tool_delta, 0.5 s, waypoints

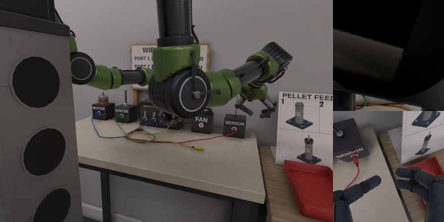R 337 179 736, 39 85 36, 80 -11 -59, 24, tips 0 -21 129, 12 21 131, -12 20 131. L 27 281 921, 1 100 9, 99 0 -16, 4, tips 0 10 125, 12 -11 131, -12 -11 130. Base. Camera 312, 0 22 97, 100 -2 0

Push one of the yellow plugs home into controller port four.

R500500500500500500499t500500500i500500501m500501500 L522504499500500500496t500485490i500515490m500515492 B500500500
